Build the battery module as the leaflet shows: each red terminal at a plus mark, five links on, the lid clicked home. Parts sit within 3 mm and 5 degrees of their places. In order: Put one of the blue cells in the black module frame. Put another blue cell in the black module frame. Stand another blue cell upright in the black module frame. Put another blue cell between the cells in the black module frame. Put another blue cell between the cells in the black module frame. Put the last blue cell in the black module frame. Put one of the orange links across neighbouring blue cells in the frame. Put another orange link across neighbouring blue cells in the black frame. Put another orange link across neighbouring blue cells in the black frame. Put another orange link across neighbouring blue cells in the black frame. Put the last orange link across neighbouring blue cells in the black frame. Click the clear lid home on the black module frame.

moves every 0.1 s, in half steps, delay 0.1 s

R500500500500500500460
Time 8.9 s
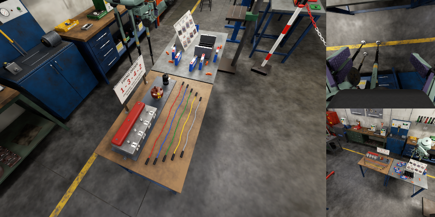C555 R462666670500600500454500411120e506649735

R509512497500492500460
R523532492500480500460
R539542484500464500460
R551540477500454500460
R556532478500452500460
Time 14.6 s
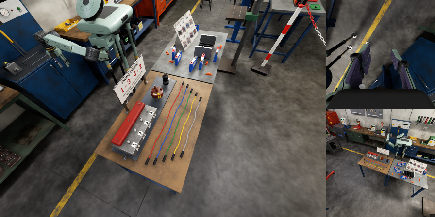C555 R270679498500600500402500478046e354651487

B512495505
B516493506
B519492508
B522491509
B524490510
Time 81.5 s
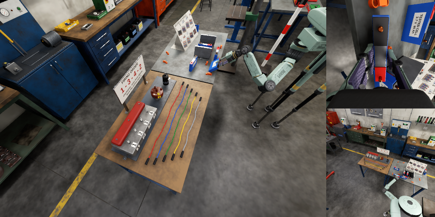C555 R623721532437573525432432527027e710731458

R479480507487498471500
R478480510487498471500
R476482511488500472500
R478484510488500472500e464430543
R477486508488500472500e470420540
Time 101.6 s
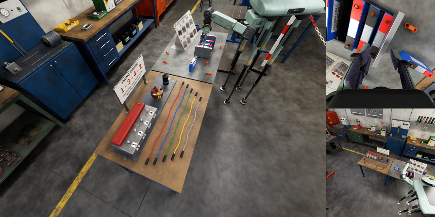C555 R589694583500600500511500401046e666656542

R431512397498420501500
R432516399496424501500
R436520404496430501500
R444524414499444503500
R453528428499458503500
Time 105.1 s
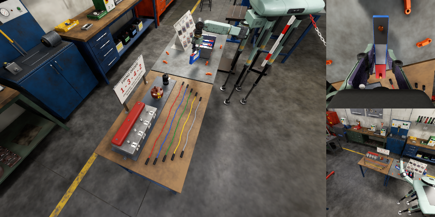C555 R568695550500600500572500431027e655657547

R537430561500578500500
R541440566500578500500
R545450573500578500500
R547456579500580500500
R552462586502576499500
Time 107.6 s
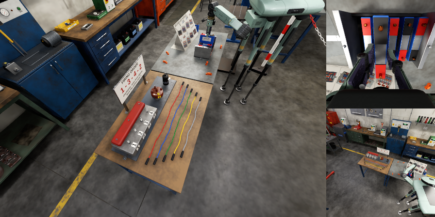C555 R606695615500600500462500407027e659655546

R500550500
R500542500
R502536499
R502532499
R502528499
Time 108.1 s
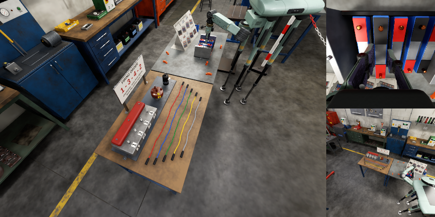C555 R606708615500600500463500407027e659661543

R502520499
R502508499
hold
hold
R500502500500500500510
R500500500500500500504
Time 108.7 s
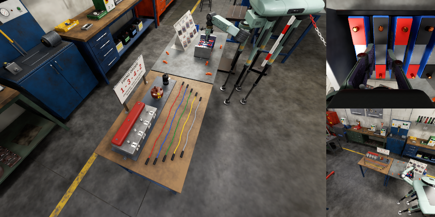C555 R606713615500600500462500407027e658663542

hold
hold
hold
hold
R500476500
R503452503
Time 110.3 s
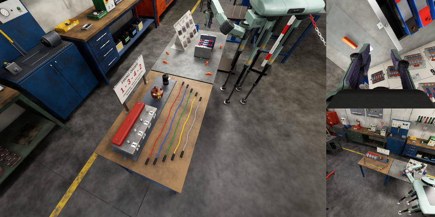C555 R610691653500600500416500445046e632656569

R493492568500578500500e462506565
R493492568501580502500
R491496565501580502500
R491498563502578499500
R489498565502580499500
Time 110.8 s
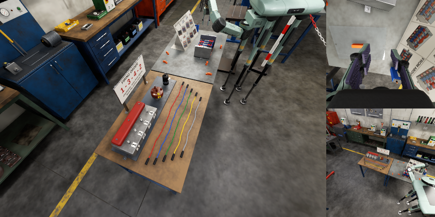C555 R608689673500600500403500525046e620659588

R489498564501578502500e480506564
R489498564501578502500e487500564
R489498564500578500500e496488559
R486502569500580500500e497492563
R484500569501580502500
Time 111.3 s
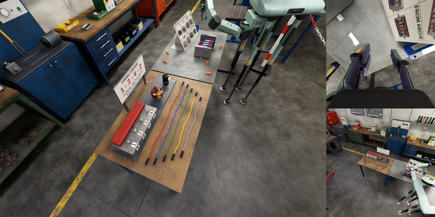C555 R604689691501600499446501584046e614661606

R483502570503578501500
R478504576503578501500
R473508586501580502500e506504587
R469512592501576502500e517490589
R459514593501558502500
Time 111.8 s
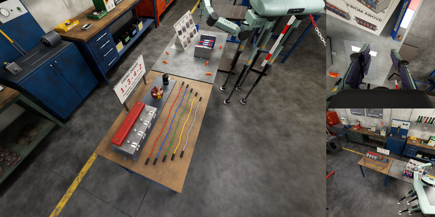C555 R598690712501600499517501599046e613663628

R452520591501538502500
R457536569503518501500
R467548539
R482546515
R493540505
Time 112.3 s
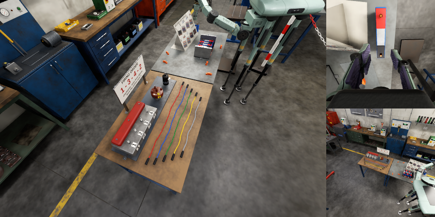C555 R588699730501600500540500591046e618666649

R498524501
hold
R502500499500500500500
hold
R500504500
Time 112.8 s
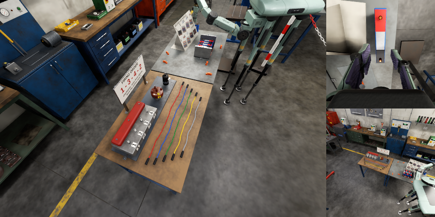C555 R588703730500600500540500592046e617669648

R500522500
R500542500
R497546499
R497538499500500500491
R500526500
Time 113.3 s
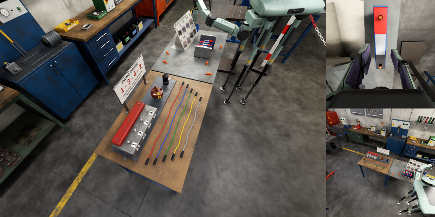C555 R588711730500600500540500592046e615672647

R501516502
R500508500
hold
R500500500
R500500500500500500480
hold
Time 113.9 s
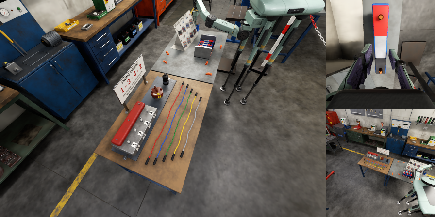C555 R588715730500600500540500592037e614674646

hold
hold
hold
hold
hold
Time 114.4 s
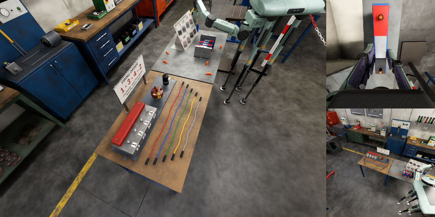C555 R588715730500600500540500592027e614674646

hold
R513474500
R529448498
R554422491
R575410478
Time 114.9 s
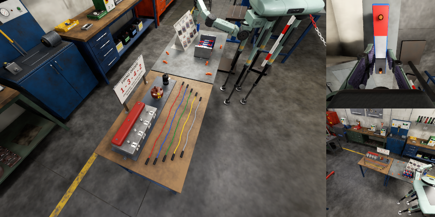C555 R590710730501600500540500592027e615672646

R582410462
R579422448500498500500
R574432433
R571436419
R564442407
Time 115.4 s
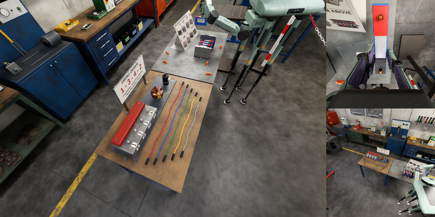C555 R609692721500600500539500592027e615661635

R557452399
R549460393500498500500
R541464390
R532470387
R523476381e520492391
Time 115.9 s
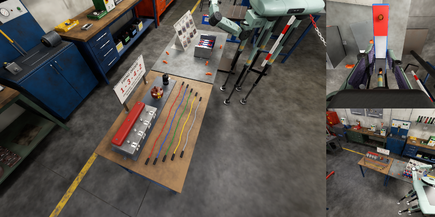C555 R626679692500600500539500592027e616656611

R514480378e533488378
R508482378e536500385
R495486379e542510385
R482490379500498500500e558506382
R469494384e568500388
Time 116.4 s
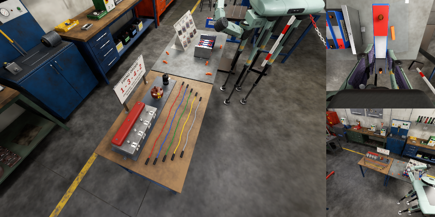C555 R630675660500600500539500592027e624657581

R459496398e569498407
R451498418e559498432
R451500439e545498454
R462506460e538490469
R478512480e531484480
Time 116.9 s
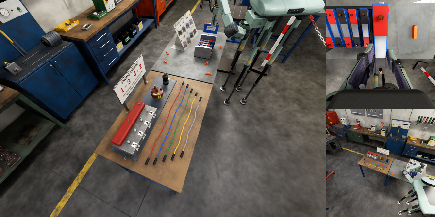C555 R620676635500600500538500592027e640658558

R491508493e519488489
Re508494497
hold
hold
R497510499
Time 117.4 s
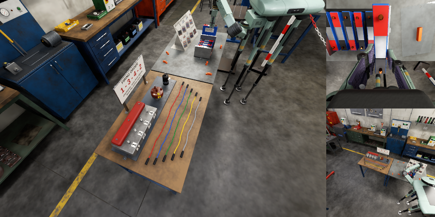C555 R617678632500600500538500593027e645656555

R495528498
R497552499
R500566500e498532484
R501564502e501528485
R501552502e499522490
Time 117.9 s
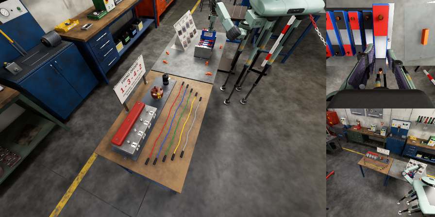C555 R616692632500600500538500592027e644662553

R503540501
R503528501
R501520504
R501512504
R505504509
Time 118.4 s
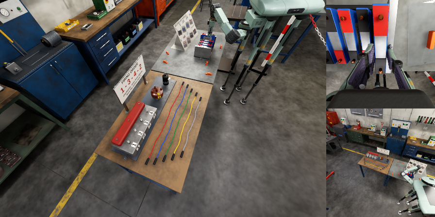C555 R616702633500600500538500593027e643667550

R507496513
R509494518
R511498524502500499510
R511498526504500499507
R512498528504500499512
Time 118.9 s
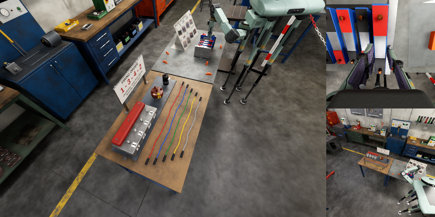C555 R616703633499600498537502593029e642666552

R509498520
R510496522506500498503
R511496524
R509496520
hold
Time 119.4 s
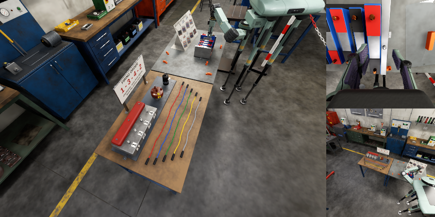C555 R618704636500600498537502593053e641666553

hold
R509502520504500499505
R509512520
R509520518
R509526518508500497500
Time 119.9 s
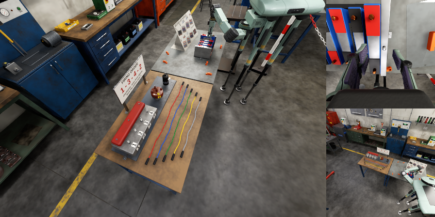C555 R618705636499600496538504593054e640665554

R509528520
R511528519
R510524517
R510518516508500497490
R504512505
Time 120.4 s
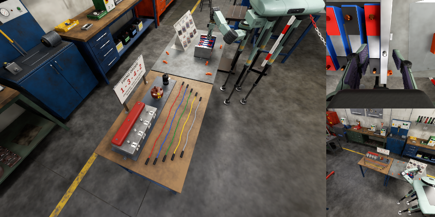C555 R618711636499600497537503593054e640669553

R499506496e512512485
R499500498e509504490
hold
hold
hold
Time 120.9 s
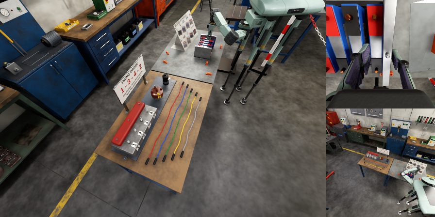C555 R617712635500600499538501593046e642670551

hold
R501500502500500500503
hold
hold
hold
R502460499
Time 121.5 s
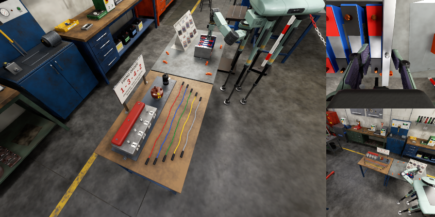C555 R617712635500600499538501593049e641670551

R501420496500498500500
R494416472500490500500
R487428441500478500487
R482446409499466498500e573476459
R477458387499456498500e602464453
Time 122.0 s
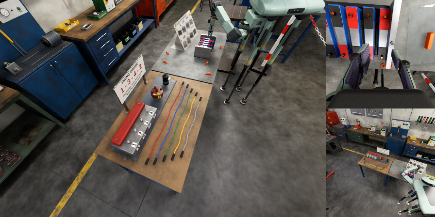C555 R616696629499600500530500595048e646665549

R474472380500450500500e599478456
R474484373500444500500e588496460
R473496372498440501500e575506467
R474506373498438501500e565506475
R475514375498436501500
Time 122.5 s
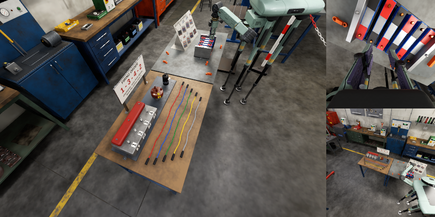C555 R610689596500600500481500598036e671661538

R475524377498436501500
R475538382498438501500
R475554388498440501500
R481578411498444501500e527526486
R486596443498450501500e521532486
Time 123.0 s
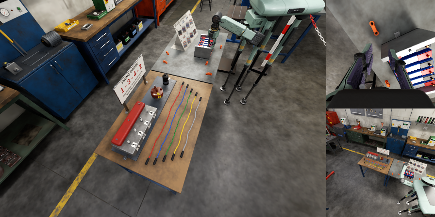C555 R604697563500600500430500571036e684666533

R492600473498460501500e515532488
R498590494498472501500e509530490
R501570502498480501500
R499546503500488500500
R499526503
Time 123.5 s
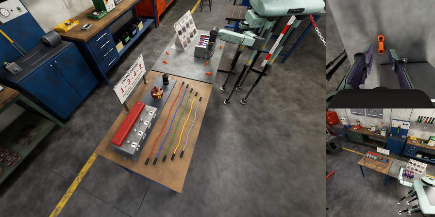C555 R602721555500600500410500543036e688674530

R500510500
hold
hold
R499512496515500495500
R499526490526500489500
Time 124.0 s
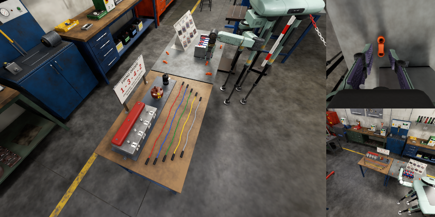C555 R602724555500600500409500541036e688675530

R500534494518500491500
R501534502506500498494
R502528506
R501520502500500500500
R500510500
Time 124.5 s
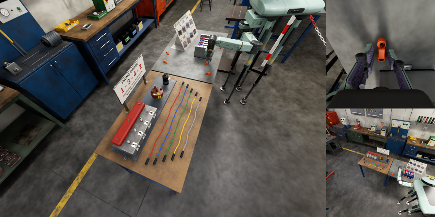C555 R602732555505599513409500541030e687682528

hold
hold
R500500500500500500478
hold
hold
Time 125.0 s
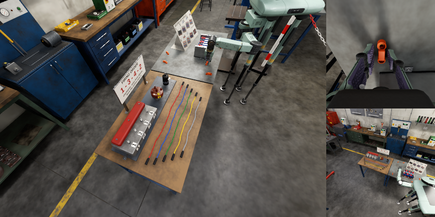C555 R602733555506599513409500541028e687683528

hold
hold
hold
hold
hold
